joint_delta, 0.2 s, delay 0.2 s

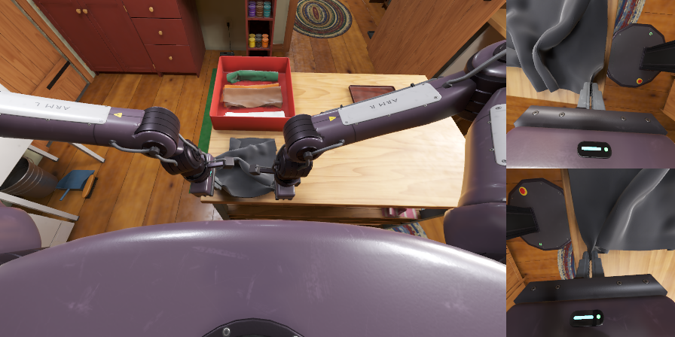R joints 96 30 -119 125 -62 -14 91, 324 -75 34, 6 5 -100, 100 0 6, 4. L joints 102 47 -122 133 -55 -11 79, 325 122 61, 7 -21 -97, -100 0 -7, 3. Torso joints 714. Base. Head 0 63. Camera 108 11 606, 46 -1 -89, 0 -100 1

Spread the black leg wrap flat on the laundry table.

R512511509514493505504499 L509497507504489508511501 B500500500 E500500
